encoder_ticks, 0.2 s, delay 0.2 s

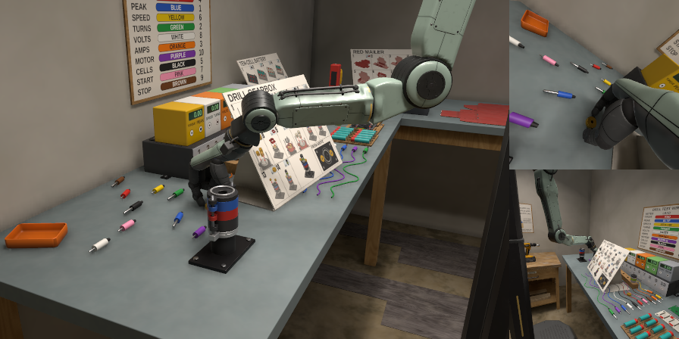R joints -20 5 81 -26 -58 46, 585 121 19, 0 0 -100, 95 -31 0, 20, tips 20 29 149, 20 83 150, 8 52 89, -13 48 80. Torso joints 819. Base. Camera 226 1009 443, 26 -91 -34, -96 -28 1
1819,2101,2972,1753,1385,2575,20,20,29,149,20,83,150,8,52,89,-13,48,80,819,0,0,2048

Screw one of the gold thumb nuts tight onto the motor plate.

1819,2102,2969,1753,1387,2576,13,19,34,149,20,79,150,7,52,89,-14,48,80,819,0,0,2048
